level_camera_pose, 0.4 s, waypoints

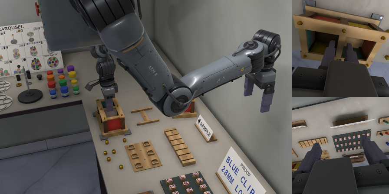R 352 667 1005, 0 100 0, 29 0 -96, 94. L -197 939 1388, 0 100 0, 29 0 -96, 26. Base. Camera 1035, -1 54 84, 100 3 0
R588667501500600500529500404094 L451735597500600500529500404026 B500500500

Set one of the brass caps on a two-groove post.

L452731596500600500528500404030
